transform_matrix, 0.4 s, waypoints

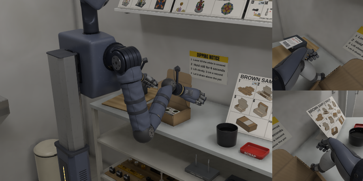R 544 -187 148, 67 42 -61, 49 -87 -6, 60, tips 14 10 124, 21 85 125, 4 85 125, -13 85 121, -26 82 111. L 536 112 147, 69 -39 -61, -44 -89 7, 59, tips 15 -10 124, 21 -84 126, 4 -85 125, -13 -86 121, -27 -87 109. Base. Camera -806 -1396 878, 58 73 -36, 77 -63 -4
right matrix: 0.555 0.487 0.674 0.544 0.252 -0.871 0.422 -0.187 0.793 -0.064 -0.606 0.148; gripper: 0.060; thumb: 0.014 0.010 0.124; index: 0.021 0.085 0.125; middle: 0.004 0.085 0.125; ring: -0.013 0.085 0.121; little: -0.026 0.082 0.111
left matrix: 0.570 -0.443 0.692 0.536 -0.224 -0.894 -0.388 0.112 0.791 0.066 -0.609 0.147; gripper: 0.059; thumb: 0.015 -0.010 0.124; index: 0.021 -0.084 0.126; middle: 0.004 -0.085 0.125; ring: -0.013 -0.086 0.121; little: -0.027 -0.087 0.109
base: 0.000 0.000 0.000

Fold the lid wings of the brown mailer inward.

right matrix: 0.555 0.488 0.674 0.542 0.252 -0.871 0.423 -0.173 0.793 -0.065 -0.606 0.149; gripper: 0.064; thumb: 0.015 0.006 0.124; little: -0.028 0.087 0.109
left matrix: 0.571 -0.443 0.692 0.535 -0.224 -0.894 -0.388 0.100 0.790 0.066 -0.609 0.147; gripper: 0.062; thumb: 0.016 -0.007 0.124; middle: 0.004 -0.084 0.125; ring: -0.013 -0.085 0.121
